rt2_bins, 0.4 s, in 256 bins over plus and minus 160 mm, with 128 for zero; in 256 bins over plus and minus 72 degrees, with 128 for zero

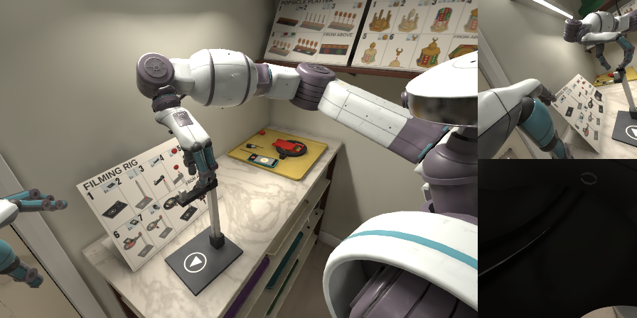R 550 237 1186, -2 2 -100, -100 -1 2, 39, tips 21 29 153, 34 88 154, 9 87 154. L 578 562 1161, 30 -39 -87, -76 45 -46, 119, tips 21 14 152, 30 -130 154, 6 -130 154. Base. Camera 101 439 1524, 68 -51 -53, -61 -79 -3

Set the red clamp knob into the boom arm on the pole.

0 144 104 145 126 128 85 161 128 126 128 128 129 128 128 130 128 128 128 128 128 128 128 0 128 128 128 128 128 128 128 128 128 128 128 128
